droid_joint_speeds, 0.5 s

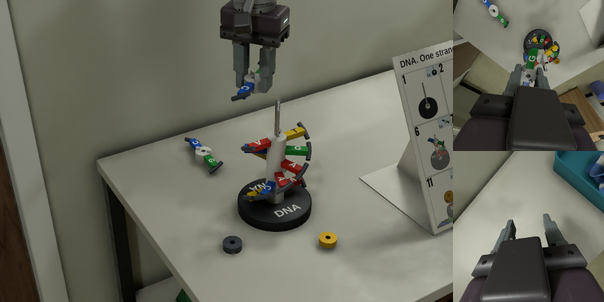R joints 69 26 44 101 -37 -29 9, 276 -558 1005, 46 -37 -80, -63 -78 0, 60. L joints 42 16 44 90 0 30 -97, 332 430 1044, 0 0 -100, -82 -57 0, 31. Torso joints 859. Base. Camera -444 941 1522, 72 -42 -55, -52 -86 -1

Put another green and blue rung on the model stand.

[0.00, 0.00, 0.00, 0.00, 0.00, 0.00, 0.00, 0.37, 0.02, -0.07, 0.05, 0.09, 0.03, -0.09, -0.03, 1.00, 0.000, 0.000, 0.000, 0.000]
